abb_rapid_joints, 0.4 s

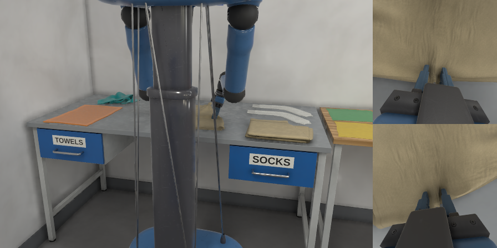R joints -15 19 79 15 -95 -76, 535 -35 799, -1 26 -97, 100 5 0, 33. L joints 4 15 85 18 -100 -91, 529 177 799, 1 -31 -95, -100 -1 -1, 31. Torso joints 670. Base. Camera -1267 -370 1319, 92 26 -30, 27 -96 0
T_ROB_R: MoveAbsJ [-14.9,19.3,79.0,14.9,-94.8,-76.3], vmax, fine, tool0;
T_ROB_R: g_MoveTo 33.1;
T_ROB_L: MoveAbsJ [4.0,15.1,84.6,18.4,-99.8,-90.5], vmax, fine, tool0;
T_ROB_L: g_MoveTo 30.9;
Set_torso [670.5];
Set_base [0.0,0.0,0.0];

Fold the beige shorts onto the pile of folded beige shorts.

T_ROB_R: MoveAbsJ [-14.9,19.4,78.1,14.9,-93.9,-76.5], vmax, fine, tool0;
T_ROB_R: g_MoveTo 21.6;
T_ROB_L: MoveAbsJ [4.0,15.4,83.1,18.3,-99.3,-90.7], vmax, fine, tool0;
T_ROB_L: g_MoveTo 19.6;
Set_base [0.1,-0.1,0.0];
